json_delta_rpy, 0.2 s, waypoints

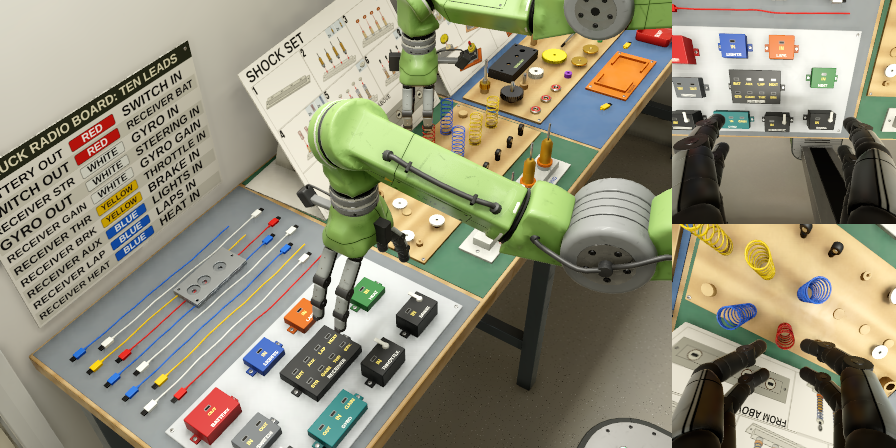R 673 -139 77, 0 0 -100, -50 87 0, 37, tips 19 -27 147, 18 26 147, -18 26 147, -18 -26 146. L 471 311 152, 0 0 -100, 0 -100 0, 126, tips 18 74 147, 18 -74 147, -18 -74 147, -18 74 147. Base. Camera 34 832 910, 49 -54 -69, -79 -61 -8

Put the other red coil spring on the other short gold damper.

{"right": {"position": {"x": 0.6, "y": 0.1, "z": -0.3}, "rotation": {"roll": 0.0, "pitch": 0.0, "yaw": -0.1}, "thumb": {"thumb_x": 0.0, "thumb_y": 0.3, "thumb_z": 0.0}, "index": {"index_x": 0.0, "index_y": -0.7, "index_z": 0.0}, "middle": {"middle_x": 0.0, "middle_y": -0.1, "middle_z": 0.1}, "ring": {"ring_x": 0.0, "ring_y": -0.3, "ring_z": 0.1}}, "left": {"position": {"x": 0.8, "y": -0.1, "z": -0.4}, "rotation": {"roll": 0.0, "pitch": 0.1, "yaw": 0.0}}}
